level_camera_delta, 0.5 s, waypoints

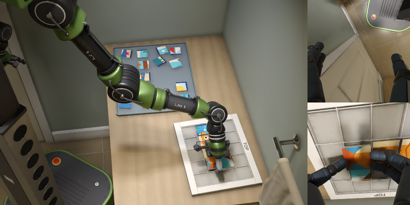R 224 1413 804, 0 100 0, -19 0 98, 38, tips 0 -28 129, 12 27 131, -12 27 131. L -615 1338 1190, 9 98 19, -45 21 -87, 126, tips 0 75 145, 12 -74 147, -12 -74 147. Base. Camera 2253, 0 79 61, 100 0 0

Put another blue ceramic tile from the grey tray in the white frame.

R499511501500500500485t500506498i500496499m500495499 L500500500501500500500 B500500501
